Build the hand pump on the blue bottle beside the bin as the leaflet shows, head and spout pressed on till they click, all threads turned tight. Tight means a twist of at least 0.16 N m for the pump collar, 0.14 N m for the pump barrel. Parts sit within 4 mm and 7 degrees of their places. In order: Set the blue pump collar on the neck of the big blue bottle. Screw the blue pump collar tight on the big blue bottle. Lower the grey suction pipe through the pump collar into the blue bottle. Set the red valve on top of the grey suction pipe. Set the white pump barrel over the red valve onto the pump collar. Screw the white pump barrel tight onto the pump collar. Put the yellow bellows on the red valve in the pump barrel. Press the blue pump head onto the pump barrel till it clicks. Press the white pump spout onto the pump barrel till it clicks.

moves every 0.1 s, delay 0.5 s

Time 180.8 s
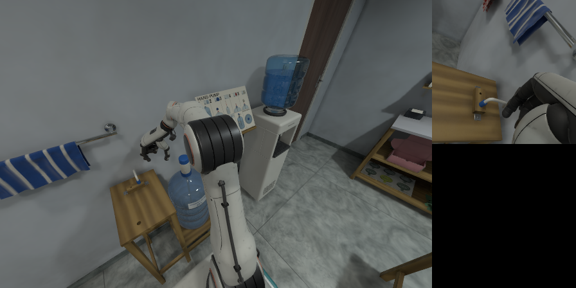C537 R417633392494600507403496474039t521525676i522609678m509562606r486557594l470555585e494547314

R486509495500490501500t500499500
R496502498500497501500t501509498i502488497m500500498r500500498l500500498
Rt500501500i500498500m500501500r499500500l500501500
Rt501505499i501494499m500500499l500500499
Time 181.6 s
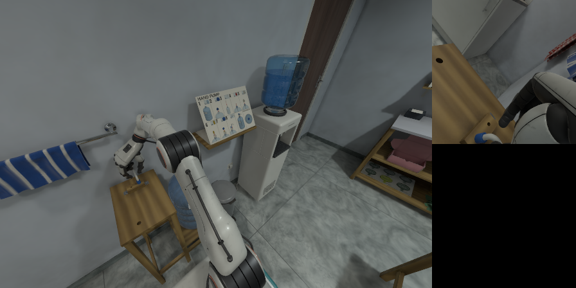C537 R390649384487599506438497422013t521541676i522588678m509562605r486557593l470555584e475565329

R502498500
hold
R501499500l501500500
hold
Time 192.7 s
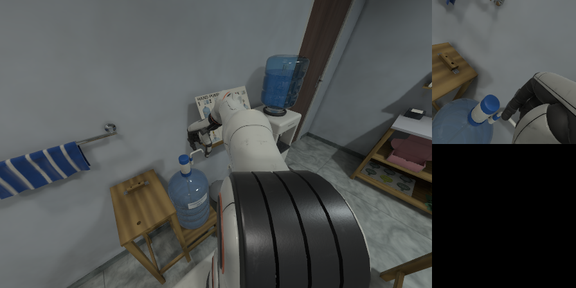C537 R482611386500600501422499562038t521526677i521607679m509562602r486557593l469556581e514536266

hold
hold
hold
hold
hold
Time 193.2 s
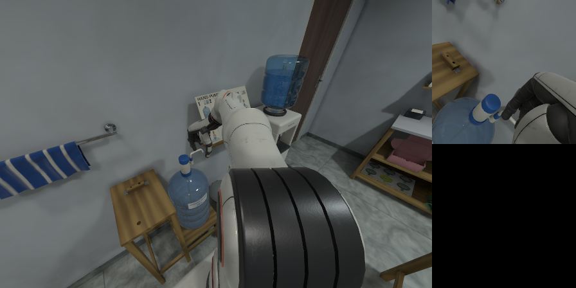C537 R482611386500600500422500562038t521525677i521608679m508561605r486557594l469556584e514536267

hold
hold
hold
hold
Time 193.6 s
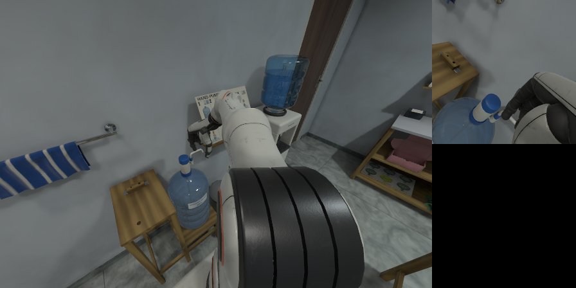C537 R482611386500600500422500562038t521525677i521608679m508561605r486557594l470555585e514536267

hold
hold
hold
hold
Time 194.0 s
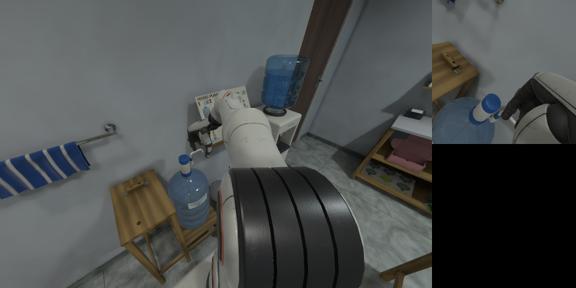C537 R482611386500600500422500562038t521525677i521608679m508561605r486557594l470555585e514536267

done
